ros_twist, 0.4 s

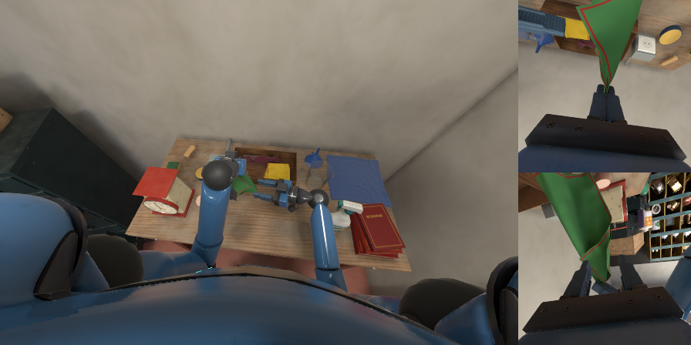R 425 48 277, 18 97 -18, -98 18 0, 50. L 484 134 368, 73 -1 -68, 1 100 0, 6. Base. Camera 101 8 879, 55 7 -83, 12 -99 0

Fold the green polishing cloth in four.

right_twist: {linear: {x: 0.000, y: 0.000, z: 0.000}, angular: {x: 0.00, y: 0.00, z: 0.00}}
right_gripper: {position: 0.050}
left_twist: {linear: {x: 0.000, y: 0.000, z: 0.000}, angular: {x: 0.00, y: 0.00, z: 0.00}}
left_gripper: {position: 0.001}
cmd_vel: {linear: {x: 0.000, y: 0.000}, angular: {z: 0.000}}
